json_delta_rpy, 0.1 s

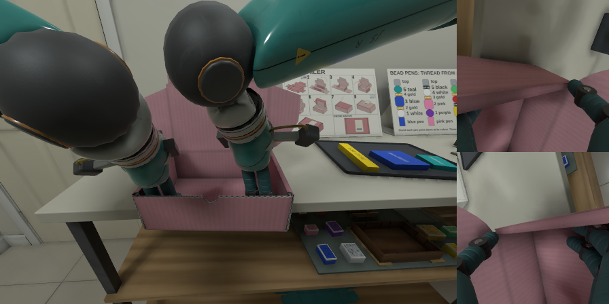R 476 -76 889, 54 -38 -75, -76 16 -63, 87, tips 0 -51 145, 12 54 146, -12 50 147. L 480 123 875, 70 9 -71, 67 25 70, 87, tips 0 52 146, 12 -53 146, -12 -50 147. Base. Head 0 25. Camera 199 0 1052, 91 0 -42, 0 -100 0

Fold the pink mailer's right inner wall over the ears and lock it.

{"right": {"position": {"x": -1.8, "y": -0.6, "z": 0.0}, "rotation": {"roll": 1.3, "pitch": -1.4, "yaw": -0.6}, "grip": 0.55, "thumb": {"thumb_x": 0.0, "thumb_y": 2.1, "thumb_z": 0.0}, "index": {"index_x": 0.0, "index_y": 3.1, "index_z": 0.1}, "middle": {"middle_x": 0.0, "middle_y": -2.1, "middle_z": 0.0}}, "left": {"grip": 0.75, "index": {"index_x": 0.0, "index_y": 1.4, "index_z": 0.1}}}
